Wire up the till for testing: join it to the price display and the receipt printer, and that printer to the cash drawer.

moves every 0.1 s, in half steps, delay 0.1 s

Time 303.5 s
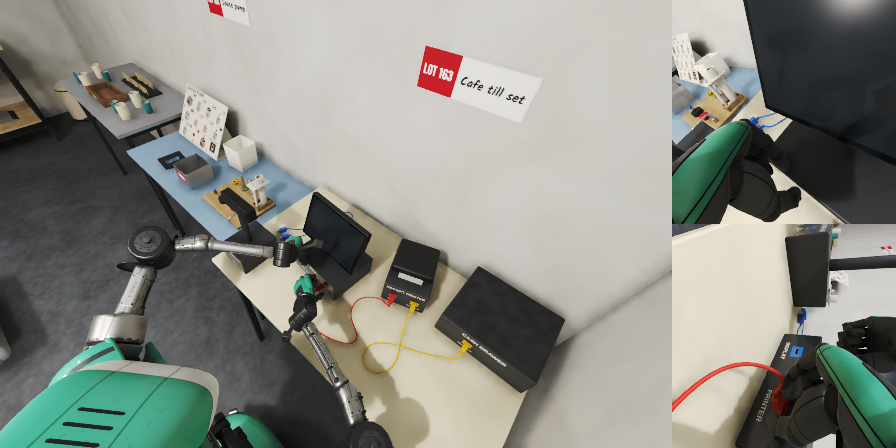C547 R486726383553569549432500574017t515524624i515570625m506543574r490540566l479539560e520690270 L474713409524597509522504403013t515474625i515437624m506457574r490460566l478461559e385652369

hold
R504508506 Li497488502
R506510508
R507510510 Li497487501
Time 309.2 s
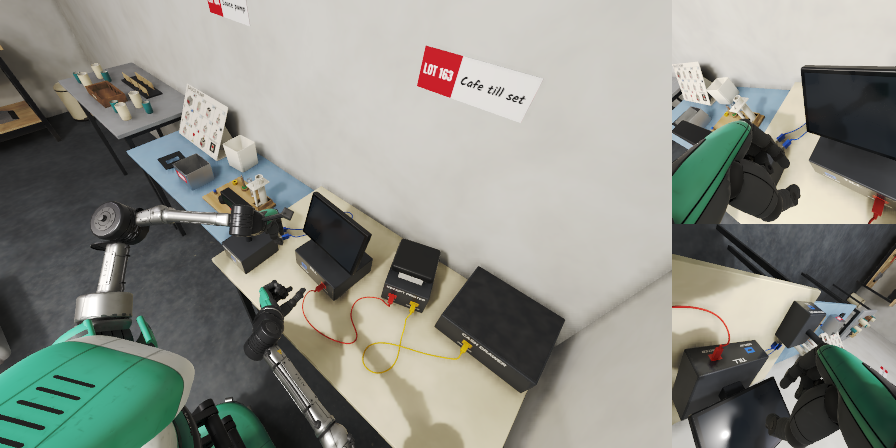C547 R474680355559530575424552539020t515522624i515571626m506543574r490540566l479539560e514659245 L460669396524597503508501400012t515472624i515435625m506456574r490459566l478461560e366638378

L498500502 B488548457
B487550454
B487552452
B486554451
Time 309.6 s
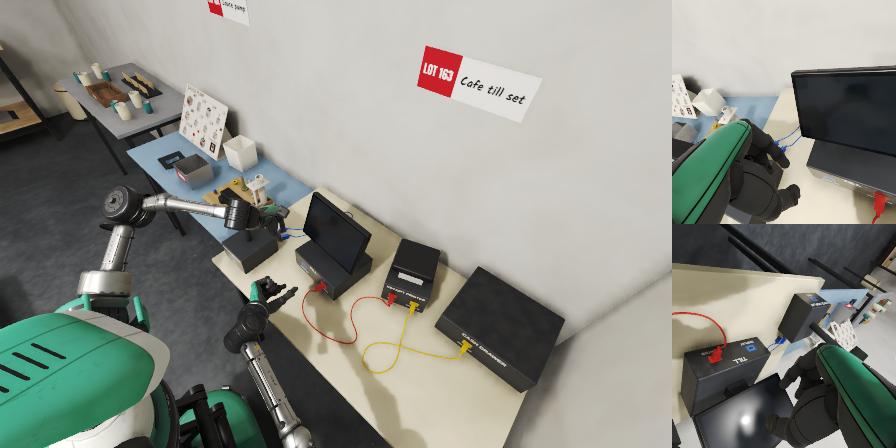C547 R469680357568530567430552548020t515522624i515571626m506543574r490540566l479539560e494659242 L460669399524597499495501400012t515472624i515435625m506456574r490459566l478461560e365638393

B486556450
B486556449
B486556448
B486556448
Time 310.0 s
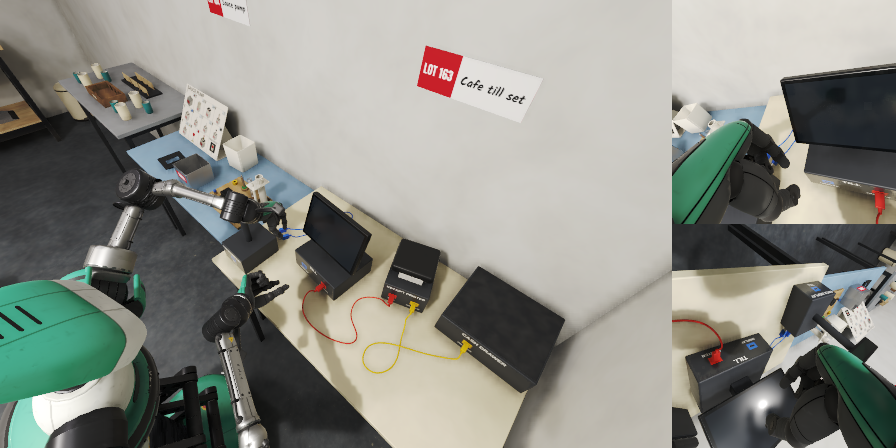C547 R463680359577529556438552558020t515522624i515571626m506543574r490540566l479539560e471659242 L460669403524597496480501402012t515472624i515435625m506456574r490459566l478461560e366638411

B486556449
B486555450
B486554452
B487552453
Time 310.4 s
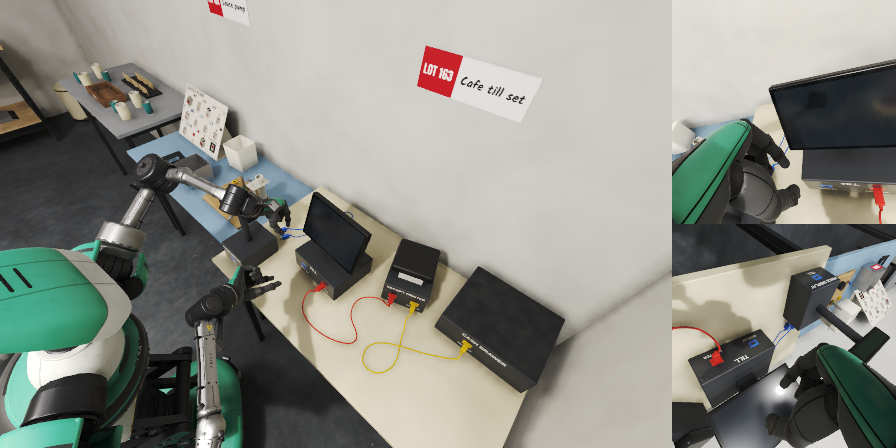C547 R458680363585530544447552567020t515522624i515571626m506543574r490540566l479539560e448659246 L462669406523597492465501406012t515472624i515435625m506456574r490459566l478461560e370638428

B487549455
B488546457
B489543460
B489540463
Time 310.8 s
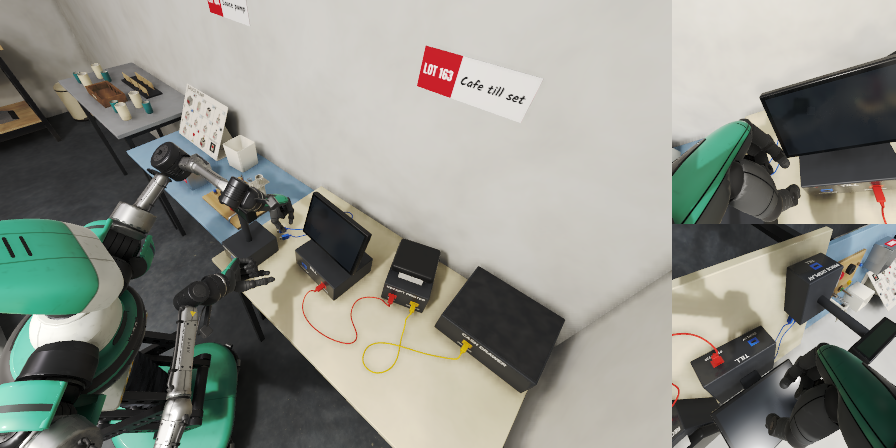C547 R454680366590530533456553573020t515522624i515571626m506543574r490540566l479539560e428659252 L463669408522597489454501411012t515472624i515435625m506456574r490459566l478461560e375638443

B490537467
B491533470
B492529474
B493524478
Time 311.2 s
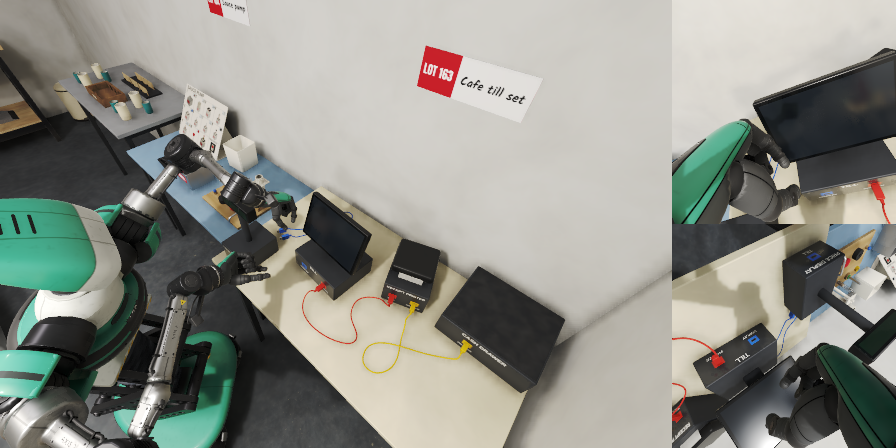C547 R451680369593529524464553577020t515522624i515571626m506543574r490540566l479539560e414659258 L465669410521597487445501417012t515472624i515435625m506456574r490459566l478461560e381638454

B495520482
B496515486
B497510491
B498505495
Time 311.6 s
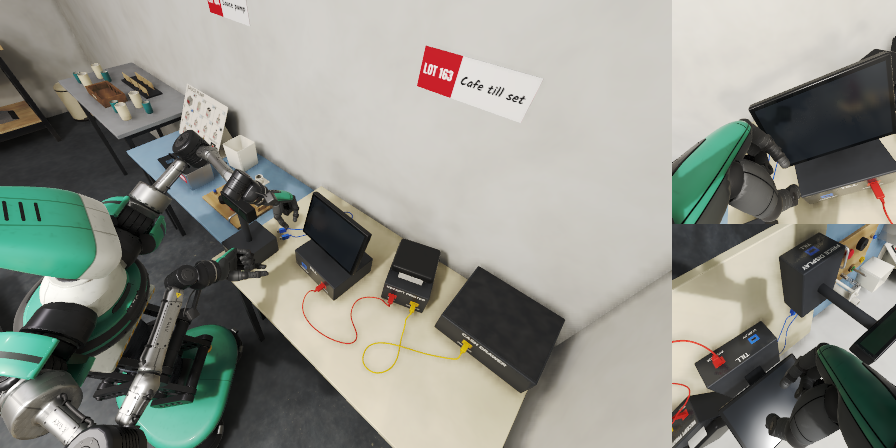C547 R450680371594530517469553579020t515522624i515571626m506543574r490540566l479539560e406659262 L466669411520597486439501420012t515472624i515435625m506456574r490459566l478461560e384638460

hold
hold
hold
hold
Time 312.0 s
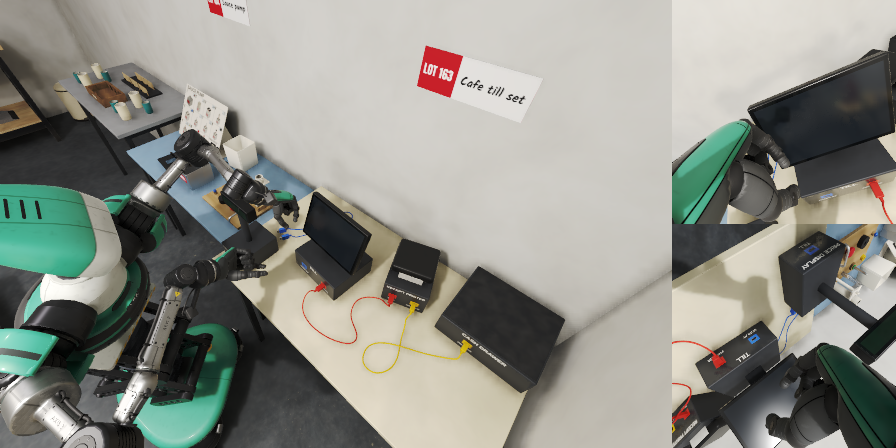C547 R449680371594530516470552580020t515522624i515571626m506543574r490540566l479539560e405659263 L466669411520597486439501421012t515472624i515435625m506456574r490459566l478461560e385638460

hold
hold
hold
L499498502
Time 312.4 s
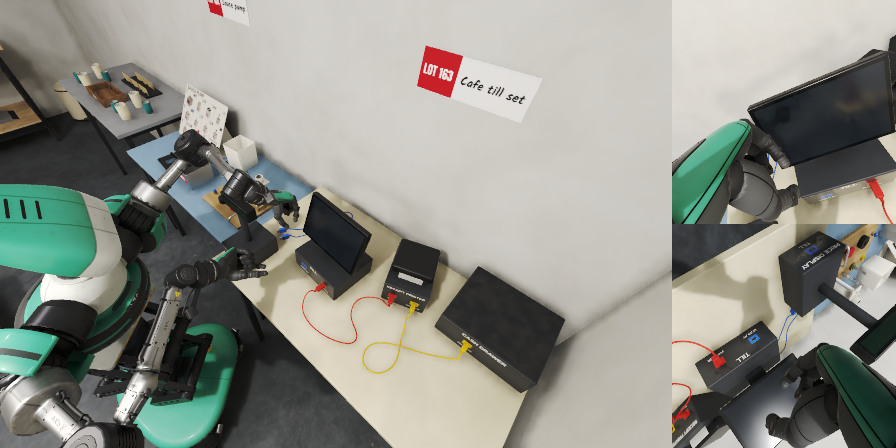C547 R449680371594530516470552580020t515522624i515571626m506543574r490540566l479539560e405659263 L466669411520597485439501421012t515472624i515435625m506456574r490459566l478461560e385638460

L492496511493502500500
L483492522486506499500
L469488542472512497500
L456484559462516497500
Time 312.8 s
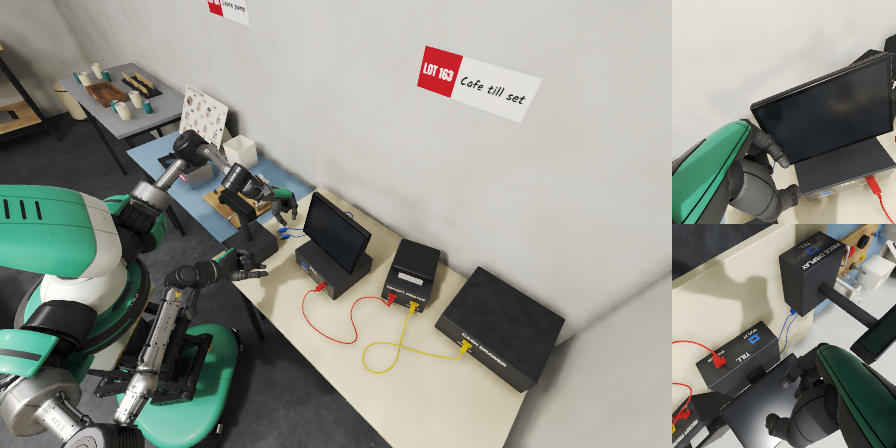C547 R450680371594530516470552580020t515522624i515571626m506543574r490540566l479539560e405659263 L464668414520596478436495423012t515472624i515435625m506456574r490459566l478461560e382640464

L448492573458514499500
L447506578460508503500
L456532572471494508500
L465558564482478517500
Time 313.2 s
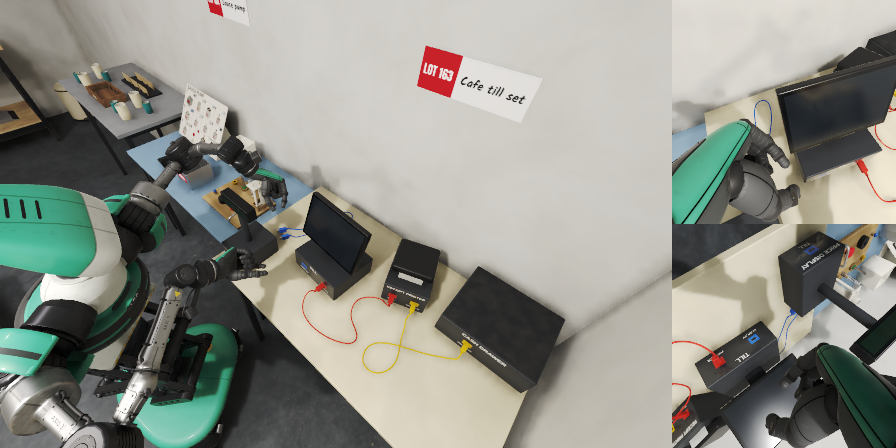C547 R449680372594530516470552580020t515522624i515571626m506543574r490540566l479539560e405659263 L453667429517585450431474432012t515472624i515435625m506456574r490459566l478461560e364655477

L474584555496466525500
L482602551506458529500
L484610548510454533500
L484612548512452534500
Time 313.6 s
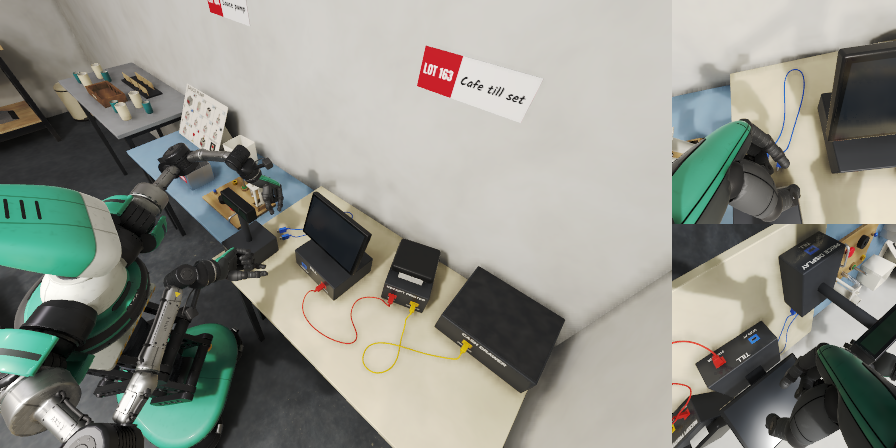C547 R449680371594530516470552580020t515522624i515571626m506543574r490540566l479539560e405659263 L448687440515587452457462418012t515472624i515435625m506456574r490459566l478461560e357664480

L486612549510452533500
L485608546509454532500
L488596539510462527500e525496496
L491580528507472520500e524494495
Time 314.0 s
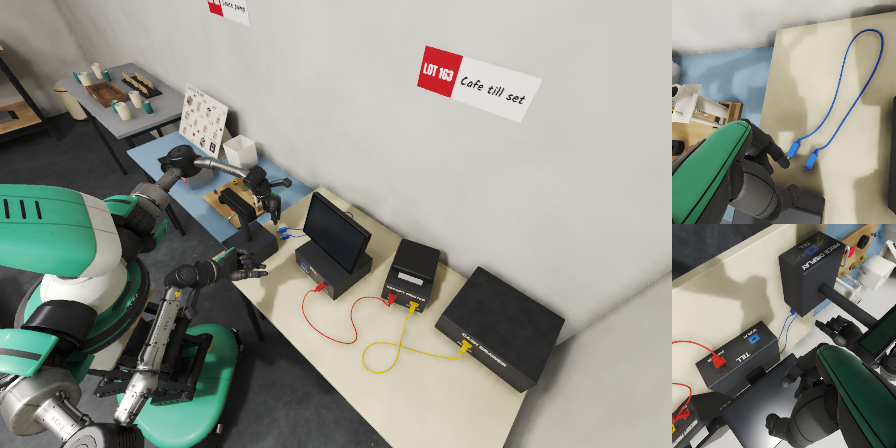C547 R449680371594530516470552580020t515522624i515571626m506543574r490540566l479539560e405659263 L444710451508592462496463407012t515472624i515435625m506456574r490459566l478461560e361665479

L494554518506482512500e517496498
L496534509502490507500e511502498
L500514503e503502500
L500504500e502500501
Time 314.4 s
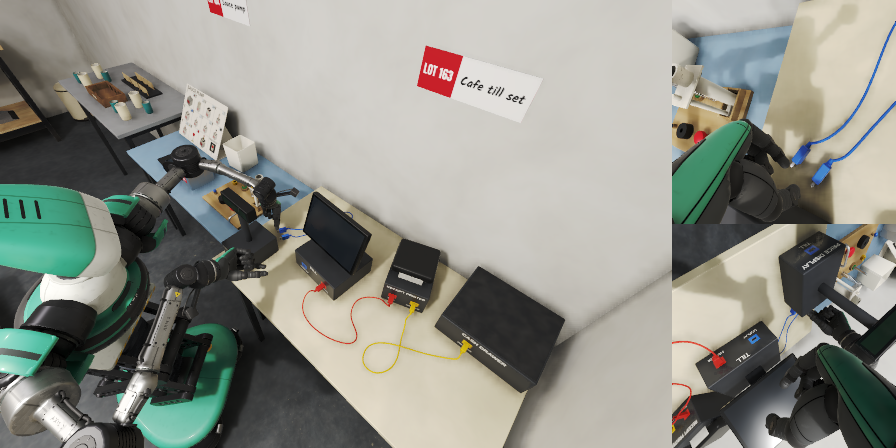C547 R449680371594530516470552580020t515522624i515571626m506543574r490540566l479539560e405659263 L443721455504594466511466407012t515472624i515435625m506456574r490459566l478461560e364665478

Le500496500
hold
hold
L501508506
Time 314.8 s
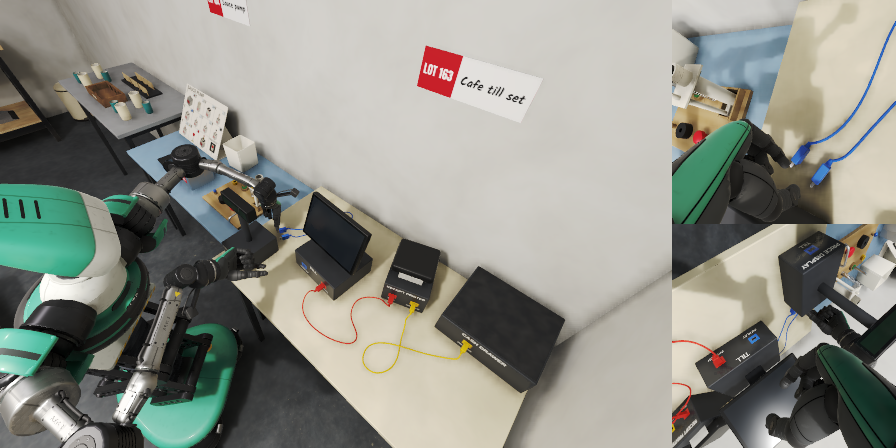C547 R449680371594529516470552580020t515522624i515571626m506543574r490540566l479539560e405659263 L443721455504594466510466407012t515472624i515435625m506456574r490459566l478461560e364664478

L502516511
L502526517
L504534521500498503500
L504538518
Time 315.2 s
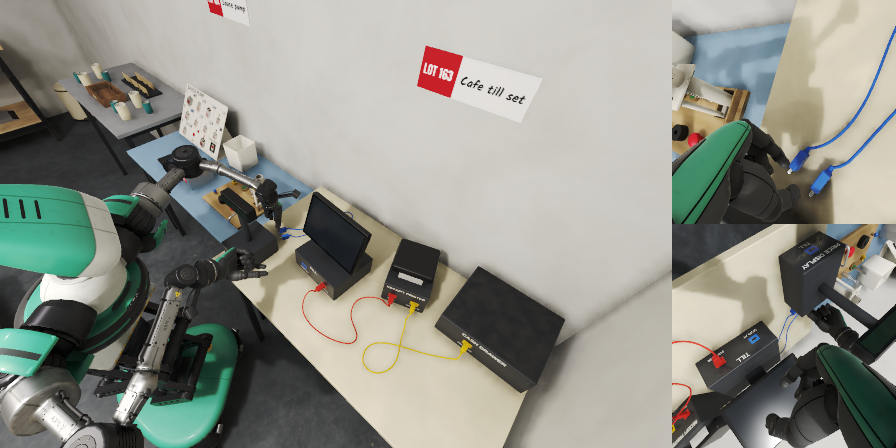C547 R449680371594530516470552580020t515522624i515571626m506543574r490540566l479539560e405659263 L443726457504594466511466407012t515472624i515435625m506456574r490459566l478461560e364665478

L503534510t500498501i500503500
L501524506t500498500i500503499
L499514502t501491498i501509497m500500498r500500498l501500498
Lt500498500i500501500m501500500r500500499l501500500
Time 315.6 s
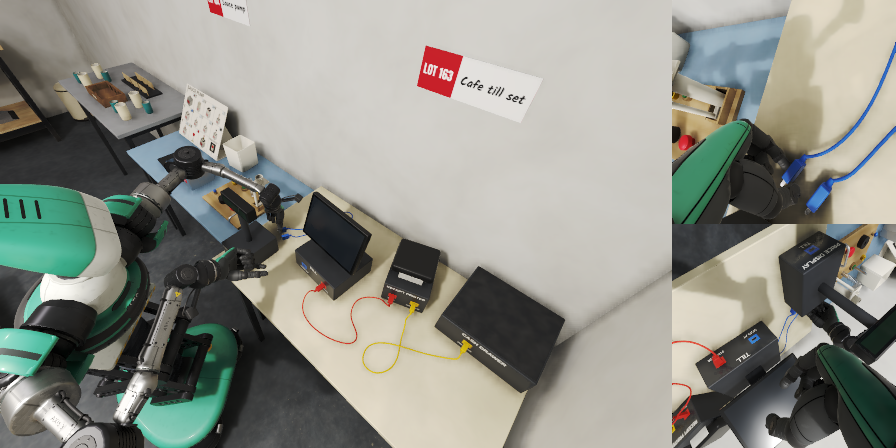C547 R449680371594530516470552580020t515522624i515571626m506543574r490540566l479539560e405659263 L444732460503594466512466407008t515470624i516437625m506456574r490459566l478461560e365666478

L500502500t501493498i501506499m500500499r500500499l500500499
L500500500t501488496i502512496m500500497r500500497l500500498
Lt502483494i503517494
Lt501485495m500500497r500500497l501499497
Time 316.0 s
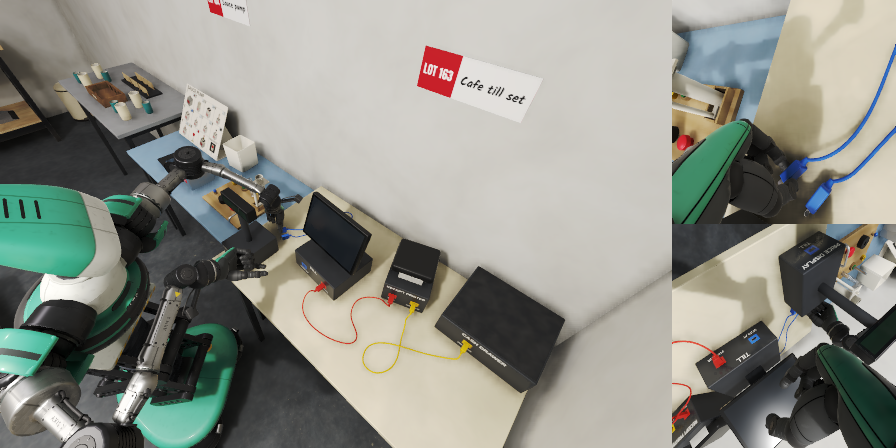C547 R449680371594530516470552580020t515522624i515571626m506543574r490540566l479539560e405659263 L444733460503594466512466407001t516465623i516442624m506456572r490460564l479461558e365666478

Lm500500497r500500497
Lt502485495i502515494m500500497l501499498
Lm500500497r500500497l500500498
Lt503484495m500500497l500500498
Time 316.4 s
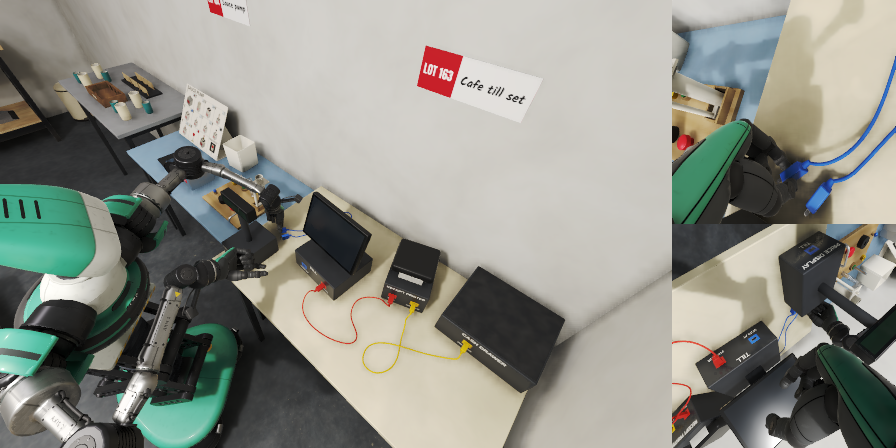C547 R449680371594530516470552580020t515522624i515571626m506543574r490540566l479539560e405659263 L444733460503594466512466407000t515464623i517442624m506456568r490459561l479460555e365666478

Lm500500497r500499497l500500498
R497492500497498498500 L500496500
R497478500495492494500 L500492500i502516494m500500497r500499498l500499498
R496458505488482486500 L500480497501502498500
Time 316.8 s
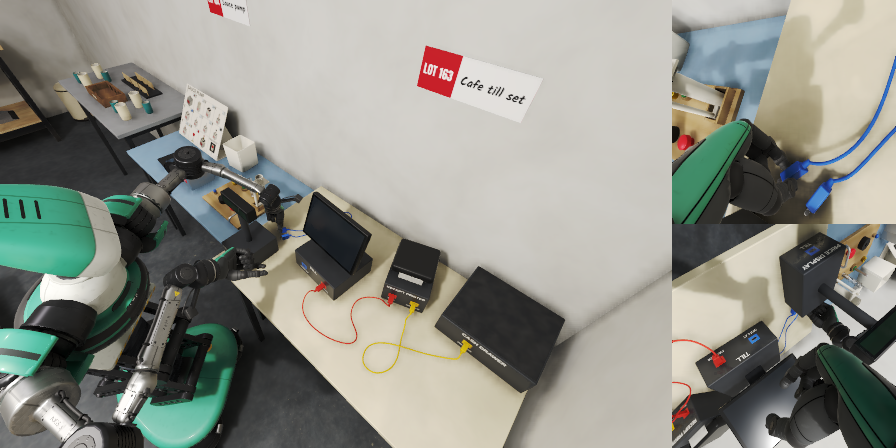C547 R449679371594529517469554578020t515522624i515571626m506543574r490540566l479539560e405658263 L444732460503594466512466407000t515464623i517442624m506456565r490459558l479460553e365666478

R497440510480474480500 L499464494501506498500
R501436528472466474500 L501444486501514496500m500499499r499499499l500499499
R508446549468458469500 L505426474503524492500
R522466571466454465500 L507412460504538488500
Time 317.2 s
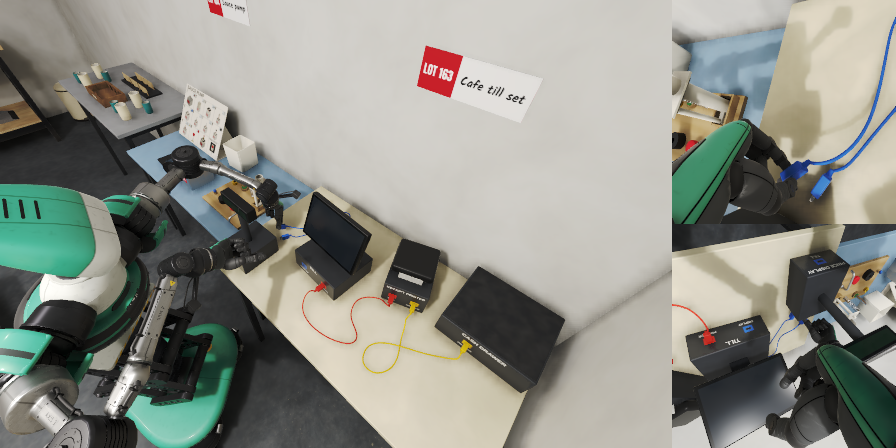C547 R449666377592518534464571561020t515522624i515571626m506543574r490540566l479539560e404652265 L444723457503594467504467406000t515463623i517442625m506455563r490458556l478458551e364665478

R538486586466454465500 L508400449505550486500
R545498586468460469500 L507392440506556485500
R546500572475468474500 L507388438508560483500
R540500553483478482500 L509392437506562485500e506470492
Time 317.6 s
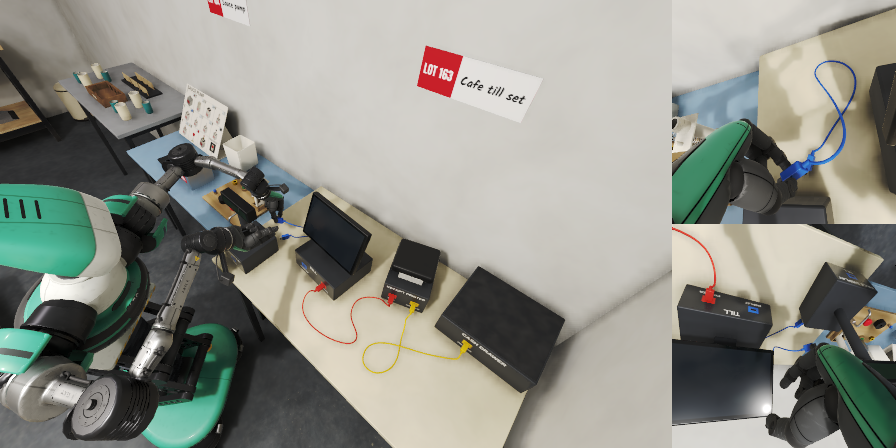C547 R456663393582510556466588533020t515522624i515571626m506543574r490540566l479539560e409648279 L446705448502595470471472409000t515463623i517442625m506455562r490458556l478458551e362663479

R532500531490488490500 L515398436508560489500
R519500514496494495500 L526408435510560493500
L536424435513558502500
L546436435516558509500t504485494r500499500
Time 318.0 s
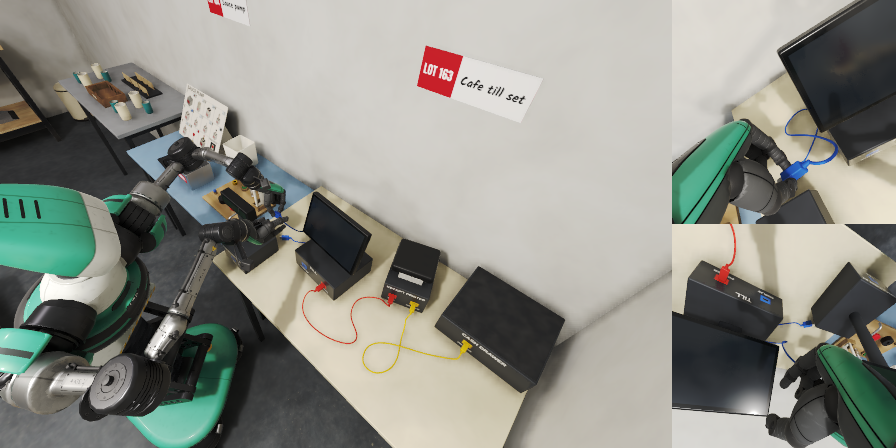C547 R462663402575508565471593521020t515522624i515571626m506543574r490540566l479539560e411649288 L450681433496597478428482433000t515463623i517442625m506455562r490458556l478458551e366656476

L555448433519556514500
L559456434522556517500e576438432
L561460435524556518500e574442421
L557460440522552517500
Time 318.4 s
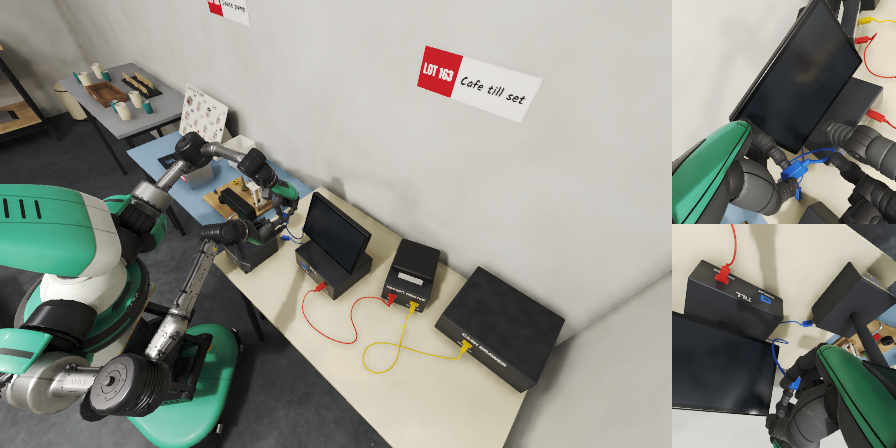C547 R462663401576508565471593522020t515522624i515571626m506543574r490540566l479539560e411649288 L461670420479598498408480465000t516463623i517442625m506455562r490457556l478458551e382643465

L550466447519546514500
L537474458514538511500
L526482472511526506500
L514490485506514502500
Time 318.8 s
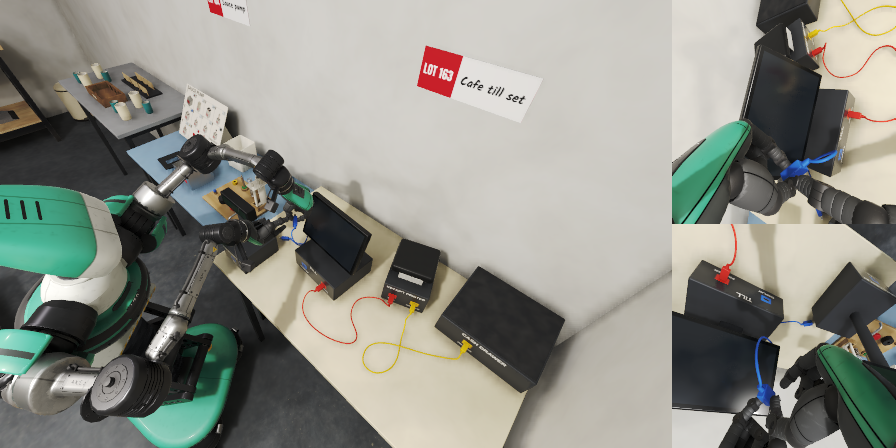C547 R462663401576508565471593522020t515522624i515571626m506543574r490540566l479539560e411649288 L471663410471594519404473492000t516463623i517442625m506455562r490457556l478458551e395635448

hold
L500498500
L499498502500500500500
hold
hold
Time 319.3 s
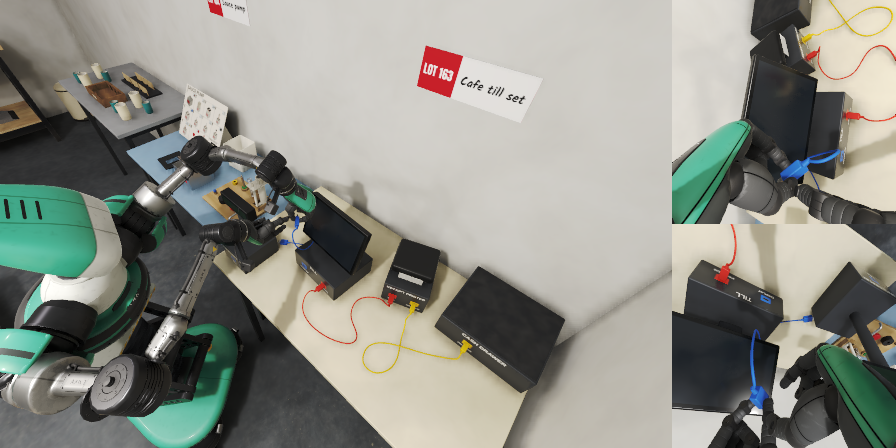C547 R462663401576508565471593522020t515522624i515571626m506543574r490540566l479539560e411649288 L472662409472593522404472495000t516463623i517442625m506455562r490457556l478458551e397634445

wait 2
R500498500 L500498500
hold
L500498500
hold
R499498502
Lt503486495i502517493
R506502499498498499500
R513508500498496496500
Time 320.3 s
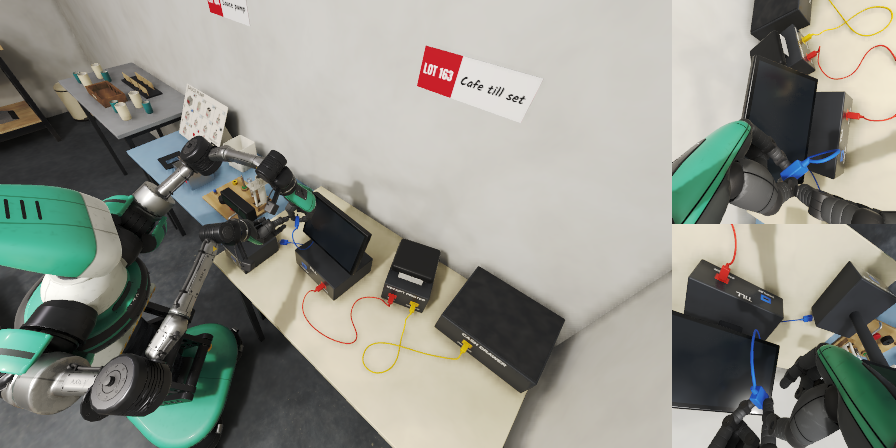C547 R462663402576508565471593522020t515522624i515571626m506543574r490540566l479539560e411649288 L472662409472593522404472495000t516463623i517442625m506455562r490457556l478458551e397634445

R522512501498492493500
R528514506498492493500
R528512509498494496500
R524508511t500503500i500497500
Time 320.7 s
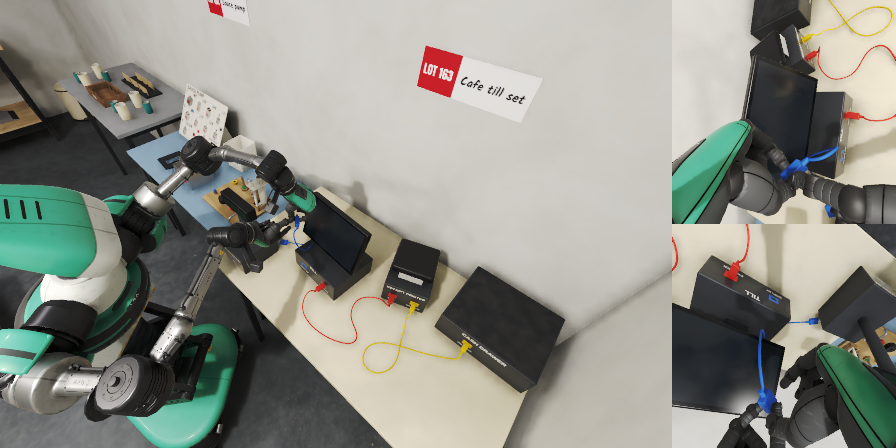C547 R467665402573506568474595519020t515522624i515571626m506543574r490540566l479539560e412652289 L472662409472593522404472495000t517464623i516442625m507455562r490457556l478458551e397634445

R517504508t500505499i500496499e500498510
R509500504t501515496i502485496m500500498r500500498l500500498
R503498502t500501500i500499500m500501500r499500500l500501500
Rt501510498i501490498m500500499r500500499l500500499
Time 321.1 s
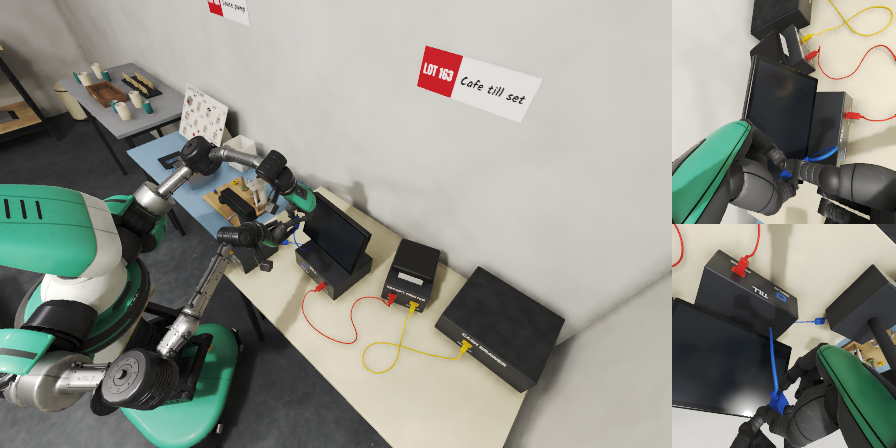C547 R471666404572506569474595518011t515528623i516566624m506543574r490540566l479539559e412652291 L472662409472593522404472495000t517464623i516442625m507455562r490457556l478458551e397634445

R500500500t502520493i503480493m500500497r500500497l500500498
Rt504531488i505470487r500500497
Rt503529488m500500497r500500497l501500497
Rt503530487i505471486m500500497r500500497
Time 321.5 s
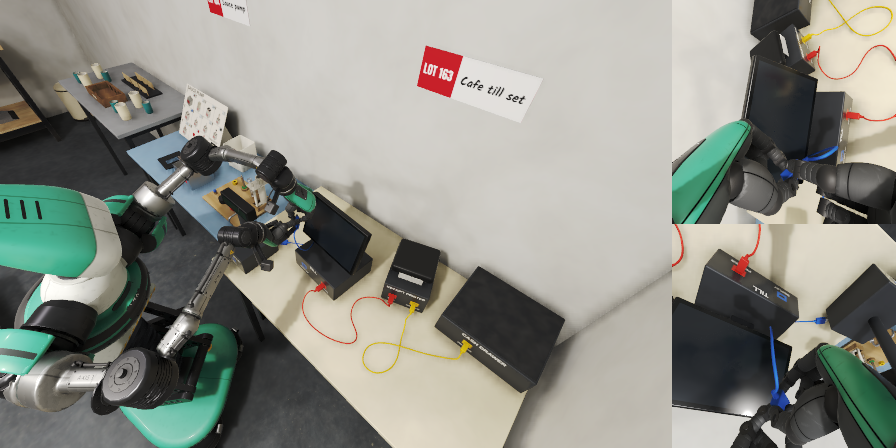C547 R471666404572506569474595518006t515532623i516562624m506543571r490540563l479539557e412652292 L472662409472593522404472495000t517464623i516442625m507455562r490457556l478458551e397634445

Rm500500497l501501498
Rm500500497r500500497l500501498
Rm500500497l500500498
Rt504530487m500500497r500501497l500500498
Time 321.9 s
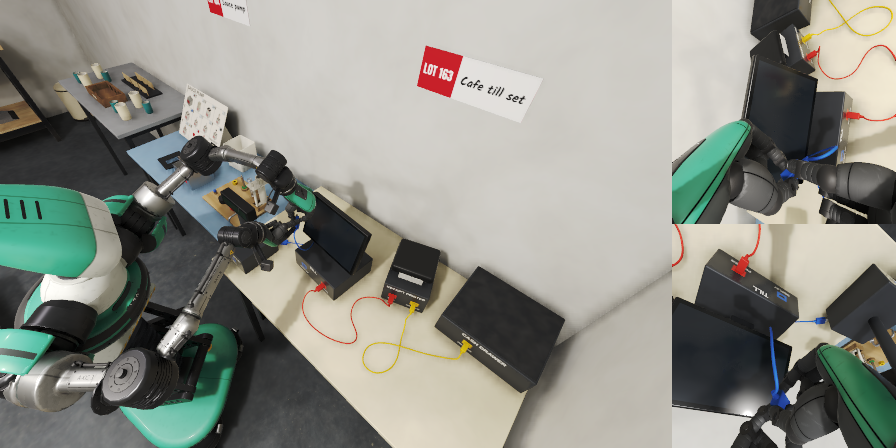C547 R471666404572506569474595518005t515532623i516561624m506543567r490540560l479540554e412652292 L472662409472593522404472495000t517464623i516442625m507455562r490457556l478458551e397634445

Lt501489497i502513495
Rm500501498l500501498 Lt500496499i501505499
Rr499501498 Lt500501500i500499500
Li500499500
Lt500502500i499498500
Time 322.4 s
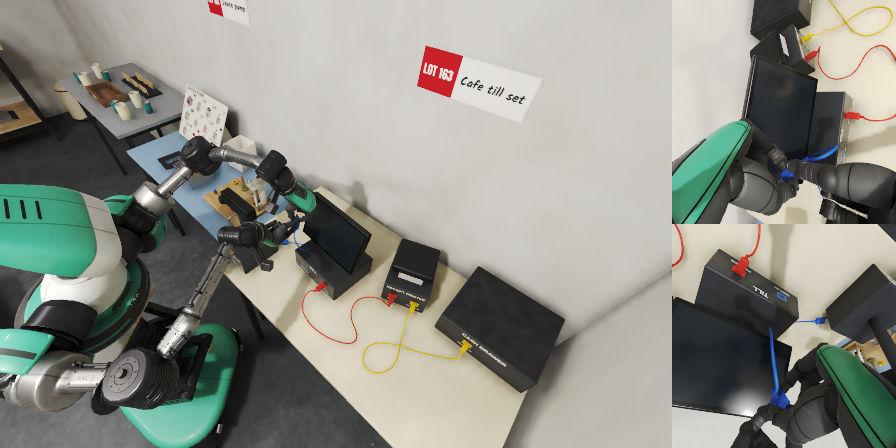C547 R471666404572506569474595518006t515532623i516561624m506544564r490541557l479541552e412652292 L472662409472593522404472495002t517465624i516441625m507455562r490457556l478458551e397634445

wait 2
Lt500502500i500499500m500500501r500500501l500500501
L498498499t499504500i500497500m500501505r500502503l501502503
R497494498 L501492498t499507501i500494500m500501504r500503504l501503504
R496486495 L504484498m500501507r500502506l500501503
R494478488 L510472503496500495500r500500504l500501502
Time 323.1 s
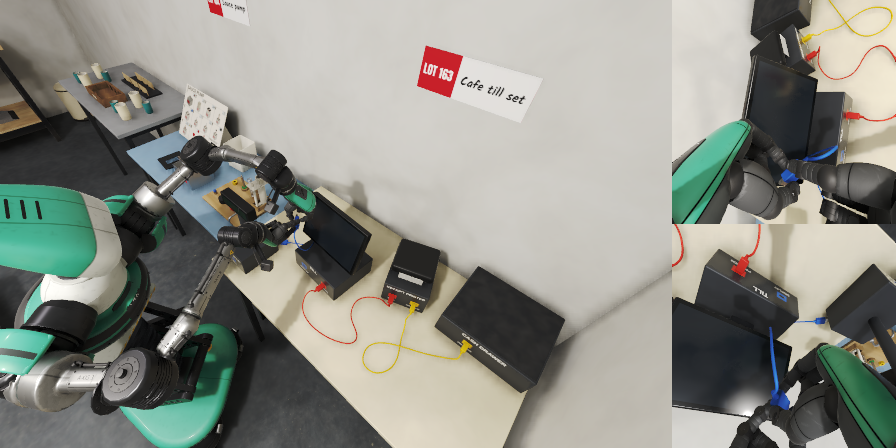C547 R471666404572506569474595518006t515532623i516561624m506545563r490542556l478541551e412652291 L472661409472593522404472495009t516470624i516436625m507456566r490459559l478460554e397634444

R488474483500500503500 L517462510490498490500m500500503r500500503l500500502
R474484478503506512500 L531456528482498481500t499501500m500500502r500500502
R459500474506512525500 L542458547475498474500m500500502r500500502l501500502
R444524471510518540500 L556464569470496467500r500500502
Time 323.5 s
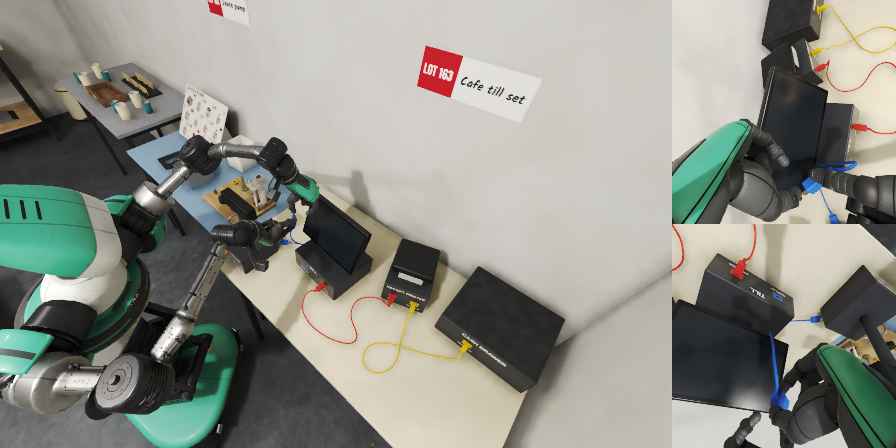C547 R468662400573508568471594520006t515532623i516561624m506545563r490542556l478541551e411650288 L477654411479597515402479496015t515474625i515433625m507457570r490460563l478460556e396633445

R433544470513522552500e496512462 L565474583468496466500m500500502r500500502l500500502
R424558475514524558500e496514465 L576482592470496467500m500500502l500500502
R420568483515526561500e499522472 L580490590471496468500
R420578493515526561500e503534480 L571514583474496471500
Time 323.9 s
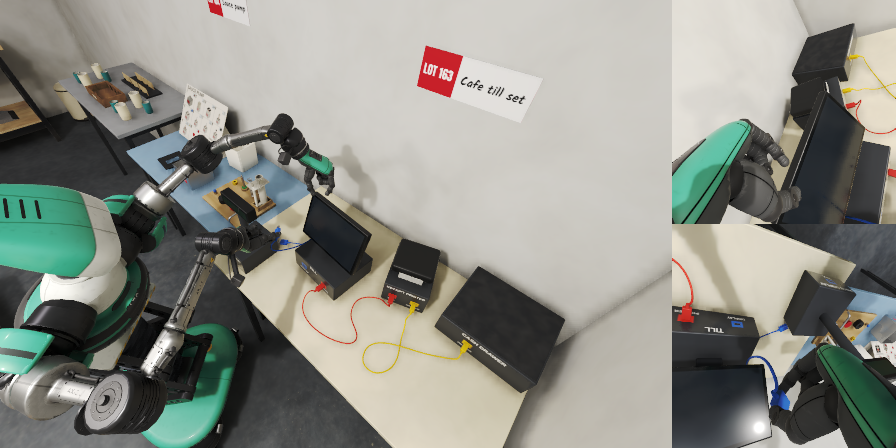C547 R456669395576525559449580532006t515532623i516561624m506545563r490542556l478541551e410652281 L489649425499600495400498496015t515474624i515433625m507457573r490460566l478461558e394638452

R422580501515524561500e504538485 L555536571476496472500
R422586504514524558500e502538484 L529568554476496475500
R429586505514524555500 L507592540480498477500
R445588504512522551500 L488614526480498480500
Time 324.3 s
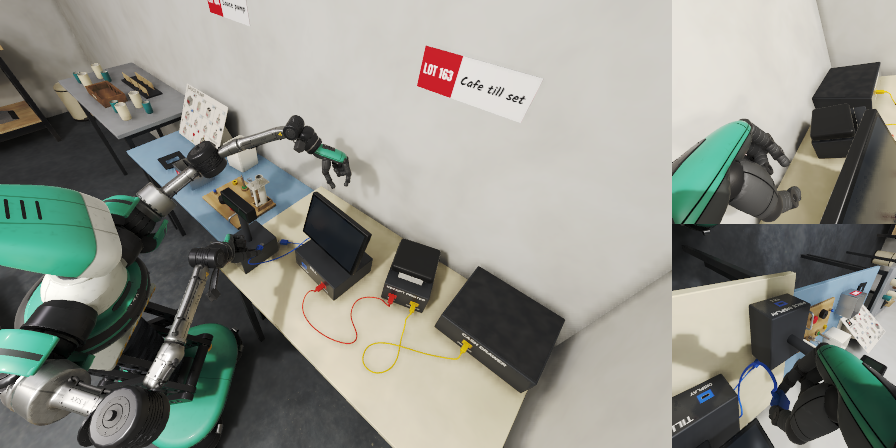C547 R437689393569555548428544553006t515532623i516561624m506545563r490542556l478541551e411659277 L504656442521594475402520491014t515474624i515433625m507457574r490460566l478461559e392648459

R463592502512520547500 L478624516480498480500
R479592502512518541500e499560492 L471630508480498480500
R496586499510516537500e496556492 L468628506482498481500e433548540
R520570493507512528500 L469620502483498482500
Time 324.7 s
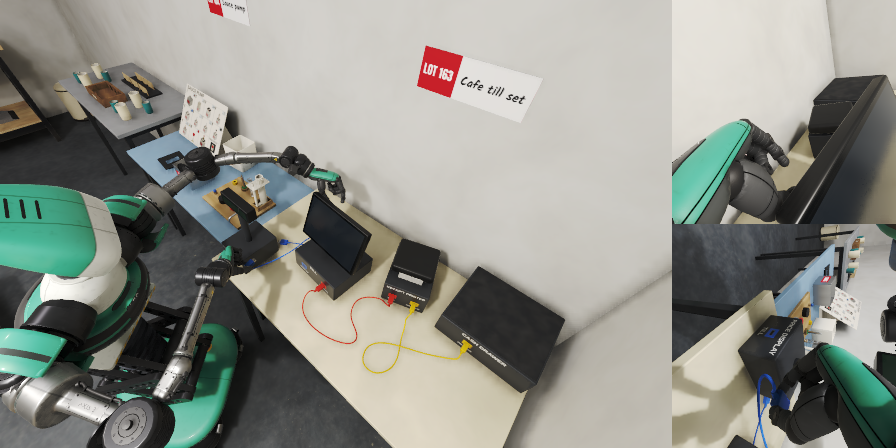C547 R427710393554572544428513568006t515532623i516561624m506545563r490542556l478541551e411672275 L501681446535586463406533486014t515474624i515433625m507457574r490460566l478461559e378663472

R544550488504508518500 L471604498485498484500
R568530486 L477576498488500489500
R581516488 L486542499492500494500
R584502498 L493516500495500496500
